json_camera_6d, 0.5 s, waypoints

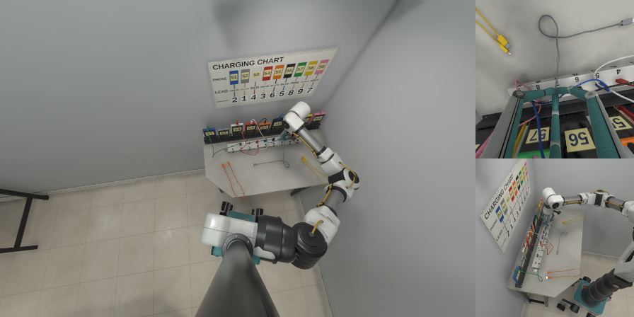R 296 -125 1115, 1 33 95, -84 -51 18, 0, tips 0 -4 201, 6 5 200, -6 5 200. Base. Camera 1078, 0 -36 -93
{"arm": {"position": [0.296, -0.125, 1.115], "rotation": [-0.543, 0.795, -0.270, -0.839, -0.511, 0.184], "gripper": 0.000, "thumb": [0.000, -0.004, 0.201], "index": [0.006, 0.005, 0.200], "middle": [-0.006, 0.005, 0.200]}, "base": [0.000, 0.000, 0.000]}

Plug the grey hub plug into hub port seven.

{"arm": {"position": [0.294, -0.138, 1.118], "rotation": [-0.543, 0.795, -0.269, -0.839, -0.511, 0.185], "gripper": 0.013, "thumb": [0.000, 0.012, 0.194], "index": [-0.010, -0.006, 0.192], "middle": [0.011, -0.007, 0.192]}, "base": [0.000, 0.000, 0.000]}
